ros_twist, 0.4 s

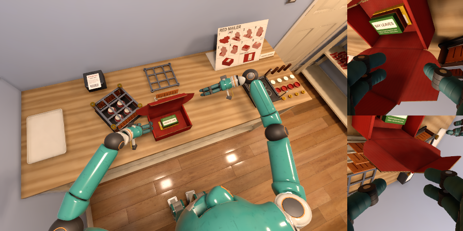R 633 -180 258, 21 82 -53, -46 56 69, 47, tips 0 -33 146, 12 32 147, -12 31 146. L 562 175 197, 42 -54 -73, 43 82 -37, 47, tips 0 32 146, 12 -31 146, -12 -32 147. Base. Camera 266 184 974, 36 -20 -91, -33 -94 8

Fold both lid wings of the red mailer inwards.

right_twist: {linear: {x: 0.028, y: -0.025, z: -0.048}, angular: {x: -0.55, y: -0.71, z: 0.39}}
right_gripper: {position: 0.047}
right_thumb: {thumb_x: 0.000, thumb_y: 0.000, thumb_z: 0.000}
right_index: {index_x: 0.000, index_y: 0.000, index_z: 0.000}
right_middle: {middle_x: 0.000, middle_y: 0.000, middle_z: 0.000}
left_twist: {linear: {x: 0.148, y: 0.089, z: 0.024}, angular: {x: 0.31, y: -0.54, z: -0.85}}
left_gripper: {position: 0.047}
left_thumb: {thumb_x: 0.000, thumb_y: 0.000, thumb_z: 0.000}
left_index: {index_x: 0.000, index_y: 0.000, index_z: 0.000}
left_middle: {middle_x: 0.000, middle_y: 0.000, middle_z: 0.000}
cmd_vel: {linear: {x: 0.000, y: 0.000}, angular: {z: 0.000}}
